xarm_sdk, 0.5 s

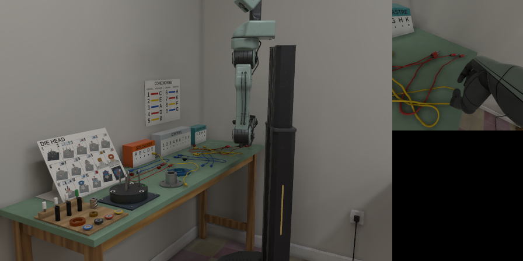R 37 -458 45, 31 -14 -94, -43 -90 -1, 11, tips 22 36 129, 23 77 131, 8 53 89, -13 49 79. Base. Camera 298 1926 586, 2 -98 -18, -100 -2 0
arm.set_servo_cartesian([36.9, -458.3, 44.9, -179.7, -19.9, -25.9])
arm.set_gripper_position(78)
arm.move_thumb(22.0, 35.5, 128.6)
arm.move_index(23.5, 77.3, 130.7)
arm.move_middle(8.0, 53.0, 89.2)
arm.move_ring(-13.3, 48.5, 79.5)
base.move(0.0, 0.0, 0.0)

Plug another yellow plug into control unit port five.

arm.set_servo_cartesian([37.8, -458.3, 44.8, -179.7, -19.9, -25.9])
arm.move_thumb(22.1, 36.3, 128.5)
arm.move_middle(8.0, 53.0, 89.3)
arm.move_ring(-13.5, 48.7, 79.4)
base.move(3.0, -0.1, -3.1)
